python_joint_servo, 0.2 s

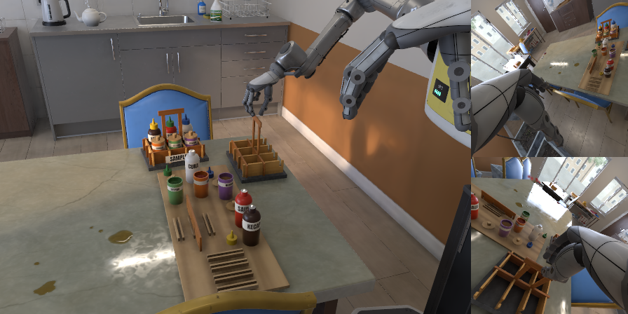R joints 12 101 -58 111 4 -6 87, 498 -524 224, 9 3 -100, 98 19 9, 17, tips 16 34 135, 26 67 135, 7 67 135, -11 44 69. L joints 21 86 26 130 103 -93 25, 454 398 590, 0 0 -100, -91 42 0, 104, tips 9 10 133, 25 -112 135, 7 -113 135, -11 -113 131. Torso joints 836. Base. Camera 694 829 763, -8 -88 -47, -100 8 1
right.servo_j([0.213, 1.765, -1.011, 1.936, 0.069, -0.098, 1.526])
right.gripper.move(0.017)
right.move_thumb(0.016, 0.034, 0.135)
right.move_index(0.026, 0.067, 0.135)
right.move_middle(0.007, 0.067, 0.135)
right.move_ring(-0.011, 0.044, 0.069)
left.servo_j([0.369, 1.506, 0.455, 2.263, 1.803, -1.618, 0.443])
left.gripper.move(0.104)
left.move_thumb(0.009, 0.010, 0.133)
left.move_index(0.025, -0.112, 0.135)
left.move_middle(0.007, -0.113, 0.135)
left.move_ring(-0.011, -0.113, 0.131)
torso.move(0.836)
base.move(0.000, 0.000, 0.000)

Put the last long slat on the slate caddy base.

right.servo_j([0.455, 1.777, -1.211, 2.022, 0.225, -0.192, 1.406])
right.move_index(0.026, 0.068, 0.135)
right.move_middle(0.007, 0.068, 0.135)
right.move_ring(-0.011, 0.043, 0.070)
left.servo_j([0.371, 1.507, 0.452, 2.262, 1.803, -1.616, 0.442])
